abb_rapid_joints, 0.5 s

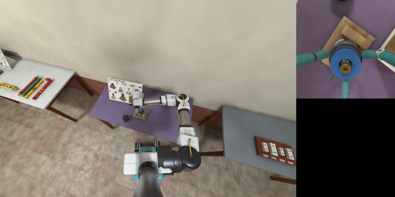R joints 78 15 -101 102 75 -79 104, 494 73 143, 0 0 -100, 97 -24 0, 68, tips 0 -41 199, 35 21 199, -35 20 199. Torso joints 489. Base. Camera 43 -6 1216, 48 -1 -88, -3 -100 0
MoveAbsJ [77.9,15.1,-101.3,102.3,74.8,-78.7,103.6], vmax, fine, tool0;
g_MoveTo 68.4;
Set_thumb [0.0,-41.3,199.2];
Set_index [34.5,20.6,199.4];
Set_middle [-34.7,20.4,199.4];
Set_torso [489.1];
Set_base [0.0,0.0,0.0];

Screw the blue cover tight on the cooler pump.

MoveAbsJ [82.3,14.4,-106.0,102.4,78.3,-74.2,32.2], vmax, fine, tool0;
Set_thumb [0.0,-41.0,199.1];
Set_index [34.8,20.8,199.4];
Set_middle [-34.9,21.1,199.4];
Set_torso [487.9];
Set_base [0.1,0.1,0.0];
